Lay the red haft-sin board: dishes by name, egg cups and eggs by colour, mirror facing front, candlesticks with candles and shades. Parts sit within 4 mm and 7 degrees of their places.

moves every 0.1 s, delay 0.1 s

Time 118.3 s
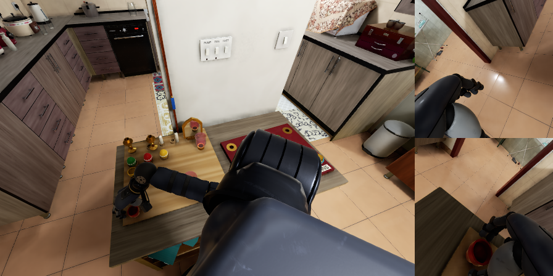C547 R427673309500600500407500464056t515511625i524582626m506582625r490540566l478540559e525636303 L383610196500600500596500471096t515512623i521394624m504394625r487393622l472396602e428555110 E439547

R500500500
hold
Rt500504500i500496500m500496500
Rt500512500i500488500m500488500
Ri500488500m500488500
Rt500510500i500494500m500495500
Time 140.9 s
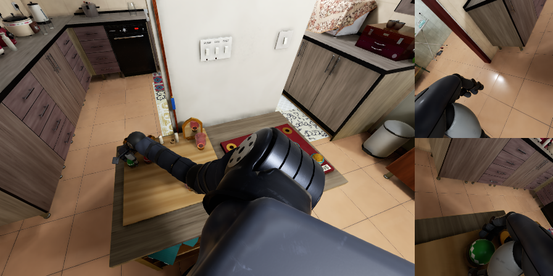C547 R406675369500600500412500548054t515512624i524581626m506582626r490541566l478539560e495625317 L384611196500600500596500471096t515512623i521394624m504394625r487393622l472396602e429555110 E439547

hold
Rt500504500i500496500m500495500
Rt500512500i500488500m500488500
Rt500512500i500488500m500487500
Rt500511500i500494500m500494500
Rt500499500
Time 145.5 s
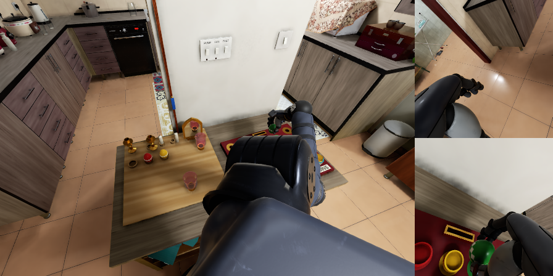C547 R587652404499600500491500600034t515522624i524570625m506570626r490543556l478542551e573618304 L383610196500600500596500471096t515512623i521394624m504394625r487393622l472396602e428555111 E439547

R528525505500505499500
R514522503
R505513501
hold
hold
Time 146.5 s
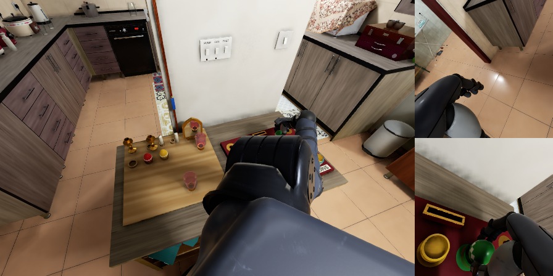C547 R597665407500600500497500600034t515522624i524570625m506570626r490543556l478542551e573616309 L383610196500600500596500471096t515512623i521394624m504394625r487393622l472396602e428555110 E439547

R500506499
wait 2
Rt500507499i500496499m500496499
Rt501500500i500499500m500499500
Rt500499500i500502500m500502500
Rt500498500i500503500m500503500
Rt500497500i500504500m500504500
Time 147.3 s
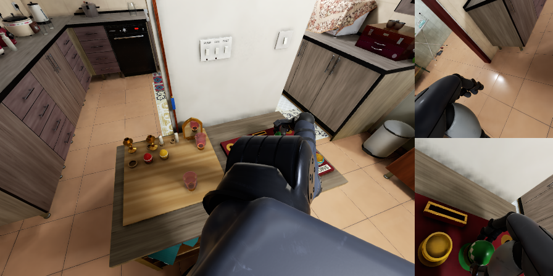C547 R597667406500600500497500600037t516520624i524571626m506572626r490543556l478542551e572617309 L383611196500600500596500471096t515512623i521394624m504394625r487393622l472396602e428555110 E439547

Rt500492500i500508500m500509500r500499502l500499501
Ri500508500r500496504l501497503
Rt500496500r500499505l500499504
Rr500499503l500499503
Rr500501504l500501504
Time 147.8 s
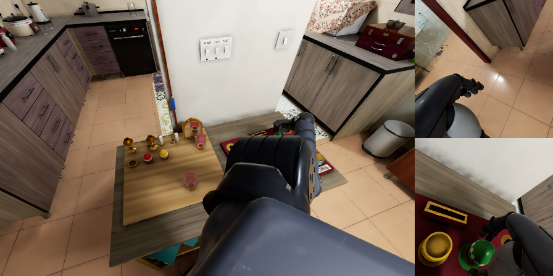C547 R597667406500600500497500600053t515512624i524580626m506581626r490541560l478540554e572617309 L383610196500600500596500471096t515512623i521394624m504394625r487393622l472396602e428555110 E439547

R497495500l501499504
R491486499r500501503l501499504
R479480496500498500500r500500502
R464478494500496500500e493510489
R454480492500495500500r500499501
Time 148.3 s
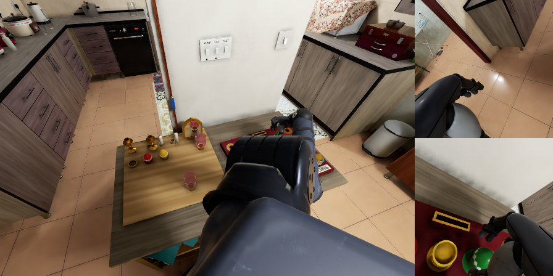C547 R590661405501600500495500600053t515512624i524581626m506581626r490542564l479539559e572618307 L383610196500600500596500471096t515512623i521394624m504394625r487393622l472396602e428555110 E439547

R450484492500494500500r500499501
R449488492500494501500
R449491492499494501500r500499501
R449492492499494501500
R448493492500494500500
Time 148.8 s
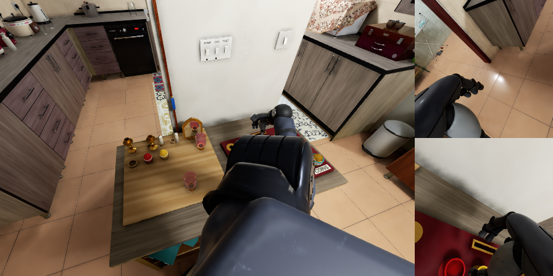C547 R562653401500600500484500599053t515512624i524581626m506581626r490540566l479539559e566624301 L383610196500600500596500471096t515512623i521394624m504394625r487393622l472396602e428555111 E439547

R448494492500494500500
R448494492500493501500
R448495492500493501500
R448497491500494500500
R448497491500494500500
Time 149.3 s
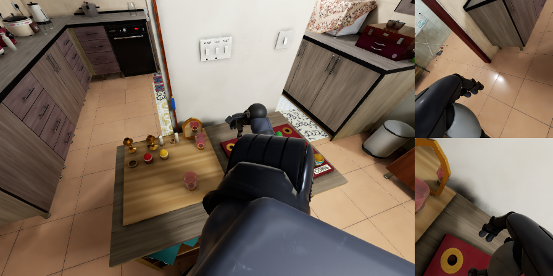C547 R533650396500600500472500596053t515512624i524581626m506581626r490540566l479539559e559628301 L383610196500600500596500471096t515512623i521394624m504394625r487393622l472396602e428555111 E439547

R448497492499494501500
R448498492500494501500e478507507
R448499492500494500500
R447500492500494500500
R447501492500494500500
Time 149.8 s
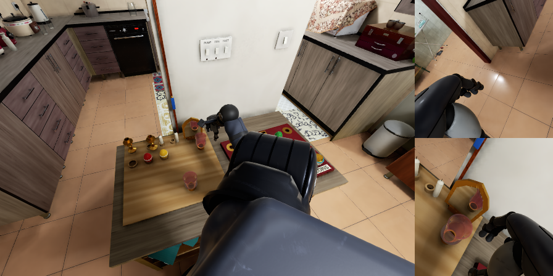C547 R504649392500600500461500592053t515512624i524581626m506581626r490540566l479539559e548632304 L384610196500600500596500471096t515512623i521394624m504394625r487393622l472396602e428555110 E439547

R448502491500494500500
R448502491500494501500
R448503492500494501500
R448504492500494500500
R449506492500494500500
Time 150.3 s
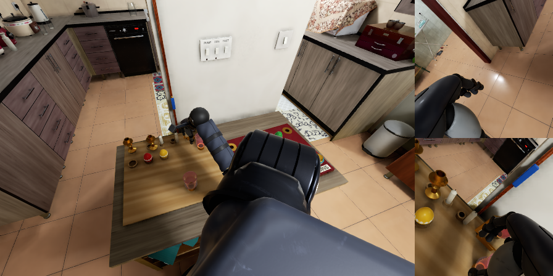C547 R475650387500600500451500587053t515512624i524581626m506581626r490540566l479539559e534633308 L383610196500600500596500471096t515512623i521394624m504394625r487393622l472396602e428555111 E439547

R449509492500494501500
R450514491500494501500
R453519492500495500500
R464522494500496500500
R479523496
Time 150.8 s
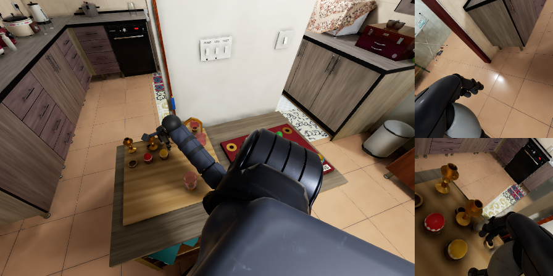C547 R448658382501600500442501581053t515512624i524581626m506581626r490540566l479539559e519633311 L384610196500600500596500471096t515512623i521394624m504394625r487393622l472396602e429555111 E439547

R492517498500499501500
R498508500
R501502500
hold
hold
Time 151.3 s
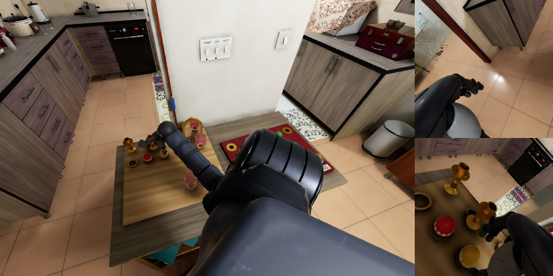C547 R444664382500600500441500580053t515512624i524581626m506581626r490540566l479539559e516633309 L383610196500600500596500471096t515512623i521394624m504394625r487393622l472396602e428555110 E439547

R500512500
R500523500
R501526500
R501522500
R500513500
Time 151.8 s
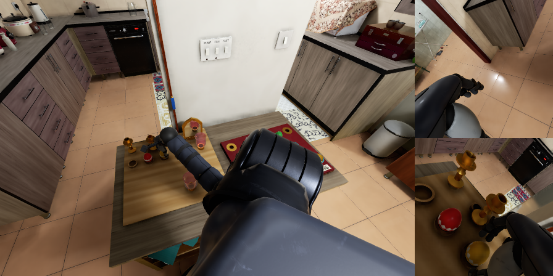C547 R444673382500600500441500581053t515512624i524581626m506581626r490540566l479539559e516634308 L383610196500600500596500471096t515512623i521394624m504394625r487393622l472396602e428555110 E439547

hold
hold
hold
Rt500509500i500491500m500491500
Rt500512500i500488500m500487499
Rt500512500i500488500
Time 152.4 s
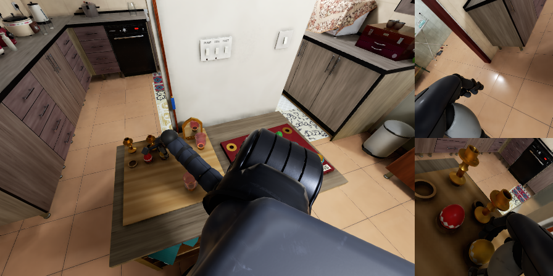C547 R444675382500600500441500581045t515516624i524576626m506577626r490540566l479539559e516634307 L383610196500600500596500471096t515512623i521394624m504394625r487393622l472396602e428555110 E439547

Rt500504500
Rt500502499i499499499m500499499
Rt500508498i499497499m500497499r500501498l500501498
Rt501514497i499495498m500495498r500500497l501500497
Rt501514497i499494498m500494498r500500497l501500497
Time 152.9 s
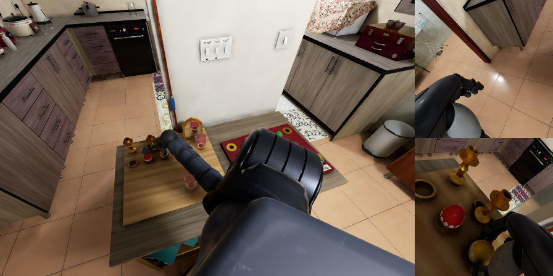C547 R444675382500600500441500581035t515521624i524571625m506571625r490540565l479539558e516634307 L384610196500600500596500471096t515512623i521394624m504394625r487393622l472396602e428555110 E439547

R500494500t501514497i499492498m500492498r500500497l501501497
R501483500i499492499r500500497l501500498
R508471499500501500500r500500497l500500498
R522464497500504500500r500500497l500500498
R535465496500506500500
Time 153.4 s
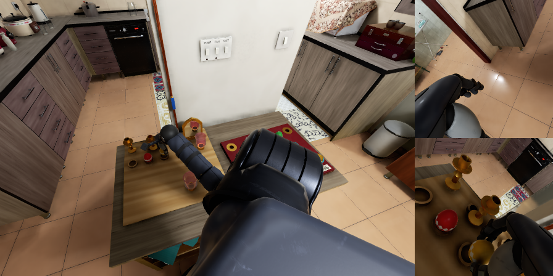C547 R447666381500600500442500581033t515522624i524570626m506570625r490540560l479539554e518634308 L384610196500600500596500471096t515512623i521394624m504394625r487393622l472396602e429555110 E439547

R544472496500507500500r500501497l500501498
R550480496500509500500
R552485497499509499500
R553489498499509499500r499501499l500501499e525501485
R554491499500510500500
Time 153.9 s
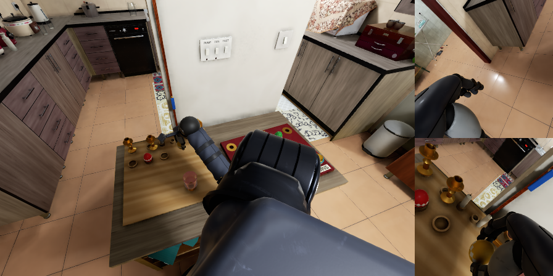C547 R472653380500600500455500589033t515522624i524570626m506570625r491541557l479540552e531635303 L383610196500600500596500471096t515512623i521394624m504394625r487393622l472396602e428555110 E439547

R554493500500510500500
R554494502500510499500r500501499l500501499
R554496503499510499500
R554497504499510500500
R553498506500510500500
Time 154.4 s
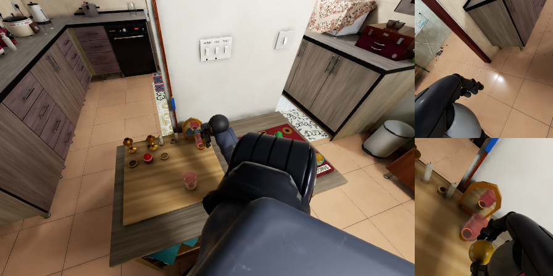C547 R502650380500600500473500596033t515522624i524570626m506570625r490542556l478542551e545635295 L383611196500600500596500471096t515512623i521394624m504394625r487393622l472396602e428555111 E439547

R553498507500510499500
R553499508500509499500
R553500509500509500500
R553502511500510500500
R553502512500510499500
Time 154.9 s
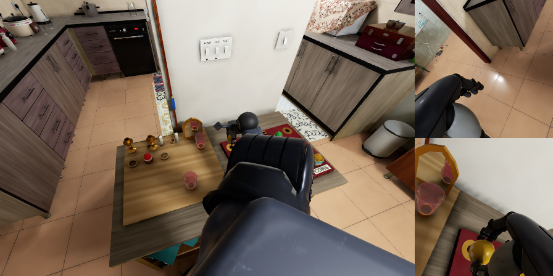C547 R532649385499600500491500600033t515522624i524570626m506570625r490542556l478542551e555632290 L383611196500600500596500471096t515512623i521394624m504394625r487393622l472396602e428555111 E439547

R553503513500510499500
R552504515501510500500
R551507515500510500500
R550508516500509499500
R549512517500509499500
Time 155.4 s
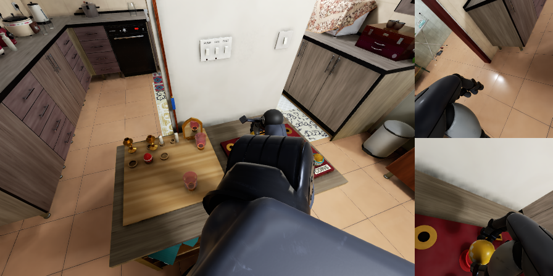C547 R561652392499600499510501599033t515522624i524570626m506570625r490542556l478542551e562628292 L383611196500600500596500471096t515512623i521394624m504394625r487393622l472396602e428555111 E439547

R547516518500509499500
R537519515501508500500
R523520510501505500500
R511515505
R504507501
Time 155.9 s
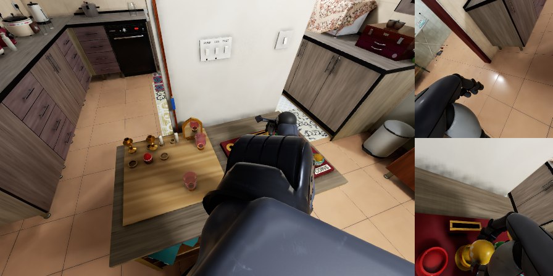C547 R581662400499600500523500597033t515522624i524570626m506570625r490542556l478542551e565625298 L383610196500600500596500471096t515512623i521394624m504394625r487393622l472396602e428555110 E439547

hold
hold
hold
R499505500
R498510501
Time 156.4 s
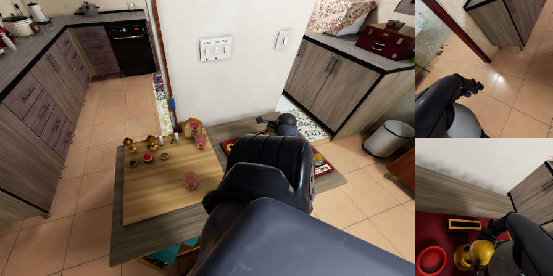C547 R581663400500600500523500597033t515522624i524570626m506570625r490542556l478542551e565625298 L383611196500600500596500471096t515512623i521394624m504394625r487393622l472396602e428555110 E439547

R498511500
R499510500
R500506500
hold
hold
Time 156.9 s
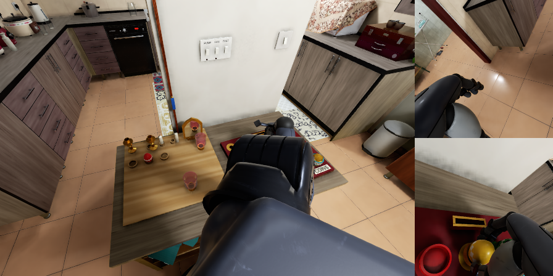C547 R581667400500600500523500597033t515522624i524570626m506570625r490542556l478542551e564626298 L384611196500600500596500471096t515512623i521394624m504394625r487393622l472396602e428555111 E439547

Rt500511498i499495499m500495499r500501500
Rt500504500i500498500m500498500r500501500
Rt500499500i500501500m500501500r500499500
Rt500498500i500502500m500502500r500499500
R500501500t500497500i500503500m500503500
Rt500496500i500504500m500504500
Rt500492500i500509500m500509500r500500503l500498504
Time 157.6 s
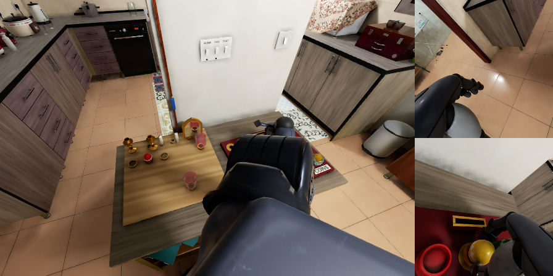C547 R581667400500600500523500597038t515519624i524572626m506573626r490542556l478542551e563626298 L383611196500600500596500471096t515512623i521394624m504394625r487393622l472396602e428555111 E439547

Rt500494500r500499503l500499503
Rr500499507l501498506
Rt500499500l500500503
R499498500l500500503
R495489499500499500500r500500502l500500502
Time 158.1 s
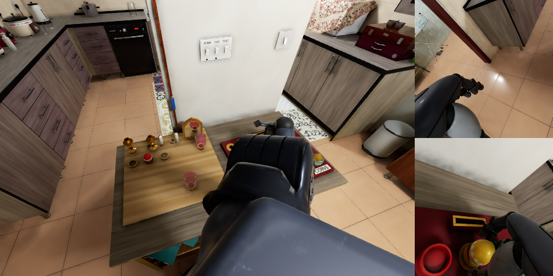C547 R581667400500600500523500597054t515512624i524581626m507581626r490541562l478540556e563626298 L383611196500600500596500471096t515512623i521394624m504394625r487393622l472396602e428555111 E439547

R488480498500496500500r500500502
R474475496500492500500
R460476493500487500500r500500502l500500501
R452480492500484500500
R449485492499484500500
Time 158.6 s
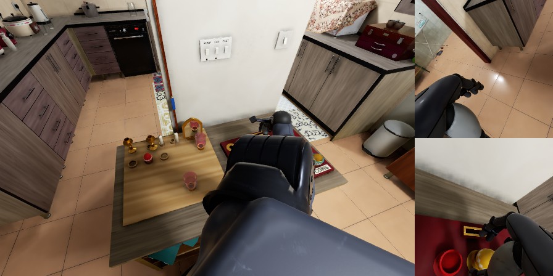C547 R569657399500600501511499599054t515512624i524581626m507582626r490541565l478540558e564626296 L383610196500600500596500471096t515512623i521394624m504394625r487393622l472396602e428555110 E439547

R448490492499483500500l501499501
R447493492500483501500
R447494492500483501500
R447495491500483500500
R447495492500483500500
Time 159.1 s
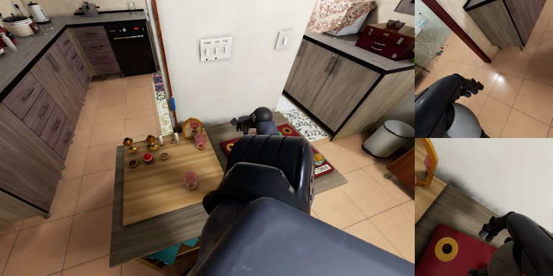C547 R541652394500600500479500598054t515512624i524581626m507582626r490541566l479539560e562627296 L383611196500600500596500471096t515512623i521394624m504394625r487393622l472396602e428555110 E439547

R447496492499483501500
R448497492499483501500
R447498492500483501500
R447499492500483500500
R447499492500483500500
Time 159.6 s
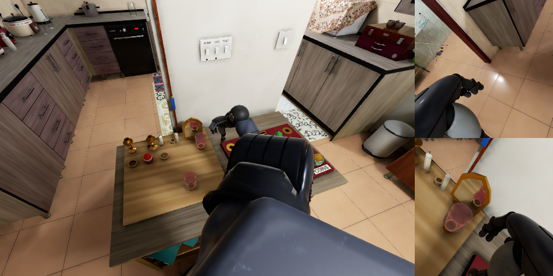C547 R511650389500600500448500586054t515512624i524581626m507582626r490541566l479539560e558628303 L383611196500600500596500471096t515512623i521394624m504394625r487393622l472396602e428555110 E439547

R448500491500483501500
R448501491500483501500
R447502492500483501500e478501519
R447502492500483501500e475500520
R447503491500483500500e474499520
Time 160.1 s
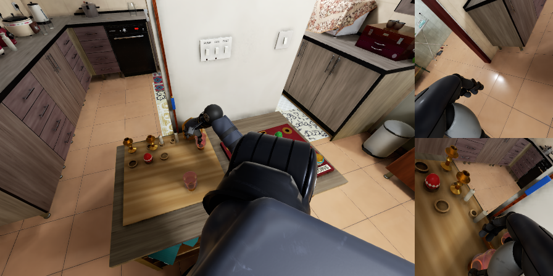C547 R481650384500600500423500564054t515512624i524581626m507582626r490541566l479539560e549628313 L383610196500600500596500471096t515512623i521394624m504394625r487393622l472396602e428555111 E439547

R447503492500483500500e472498519
R447505492500483501500e469497518
R448506492500483501500e467496516
R448508492500483501500
R448510491500483501500
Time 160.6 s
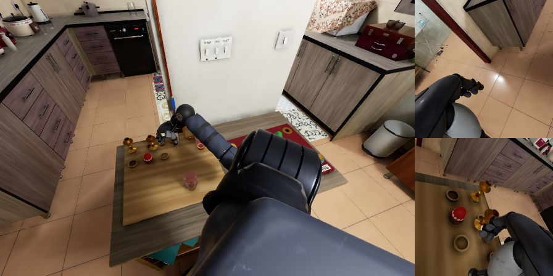C547 R452652380501600500407501536054t515512624i524581626m507582626r490541566l479539560e532626324 L383610196500600500596500471096t515512623i521394624m504394625r487393622l472396602e428555110 E439547

R450514492500484501500
R454518493500486501500
R468520494500490500500
R482519496500494501500
R493512498500497501500
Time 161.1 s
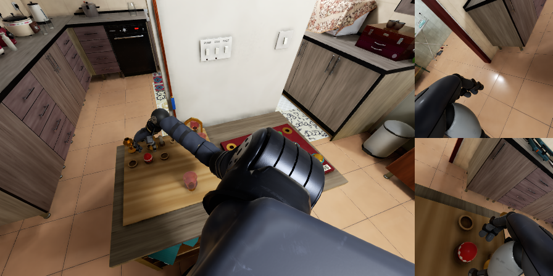C547 R427661376501600500400501508054t515512624i524581626m507582626r490541566l479539560e513622329 L384611196500600500596500471096t515512623i521394624m504394625r487393622l472396602e429555110 E439547

hold
hold
hold
R500512500
R500523500
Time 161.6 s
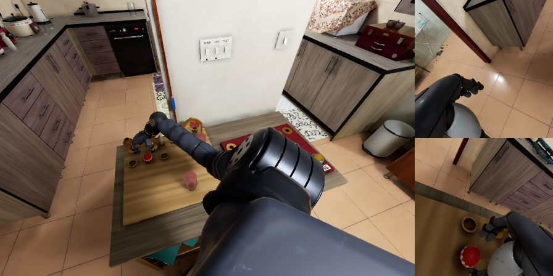C547 R425664375500600500400500506054t515512624i524581626m507582626r490541566l479539560e511622329 L383610196500600500596500471096t515512623i521394624m504394625r487393622l472396602e428555110 E439547

R500526499
R500522499
R500513499
R500504500
hold
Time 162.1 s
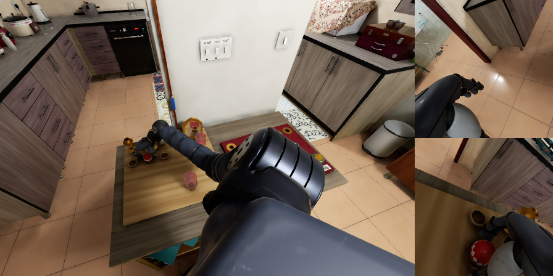C547 R425675375500600500400500506054t515512624i524581626m507582626r490541566l479539560e510624327 L384610196500600500596500471096t515512623i521394624m504394625r487393622l472396602e429555110 E439547

hold
Rt500509500i500492500m500491500
Rt500512500i500488500m500487500
Rt500512500i500488500m500487500
Rt500504500m500494500
Ri499499499m500498498
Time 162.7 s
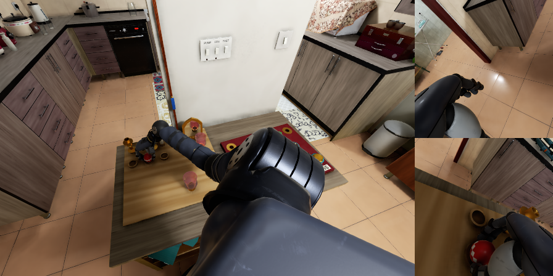C547 R425675375500600500400500506036t515521625i524571626m507572626r490541566l479539560e510624327 L384610196500600500596500471096t515512623i521394624m504394625r487393622l472396602e428555110 E439547

Rt501508498i499497499m500496498r500500498l500500498
Rt501514496i499495498m499494497r500500497
Rt501514497l501500497
R501494500t500510498m500493498r500500497
R501483500r500500497l501501497
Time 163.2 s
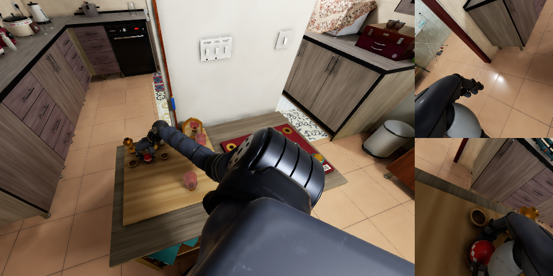C547 R425675375500600500400500506034t516522624i524569625m506571625r490541564l479539557e510624327 L384610196500600500596500471096t515512623i521394624m504394625r487393622l472396602e428555110 E439547

R510474499500504500500
R526470497500509500500i500496500r500500497l500500498e527508494
R540474495500513500500t500511498l500500498e538511488
R548481495500515500500t500512498i499494499m500493498r500500497l500500498e543510484
R552488496500517500500t500514498m500492498l500501498e544509480
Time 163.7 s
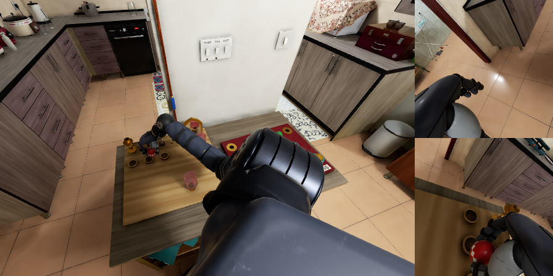C547 R435662374500600500402500518034t515521624i524569625m507571625r491540560l479540554e522626325 L384610196500600500596500471096t515512623i521394624m504394625r487393622l472396602e429555110 E439547

R553493497500518500500t500514497i499493498r499501498e542508477
R553495498499518500500i499494499l500501499e539506475
R554497499499518499500m499491498r500501499l500501499e535503474
R554498501500518499500r500501499e532502472
R554499502500518499500
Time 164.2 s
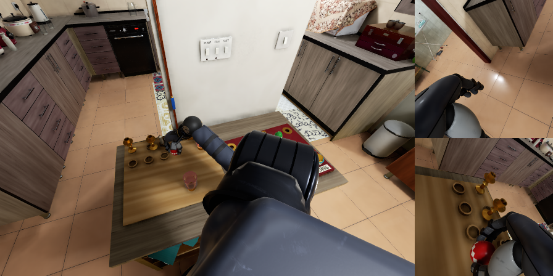C547 R465658373500600500413500549033t514522624i524569625m507571626r490541557l479541552e544630312 L383610196500600500596500471096t515512623i521394624m504394625r487393622l472396602e429555110 E439547

R554498503499518500500
R554498504500518500500t501515497r500501499
R553498506500518499500
R553498507500518499500
R553498508500518499500
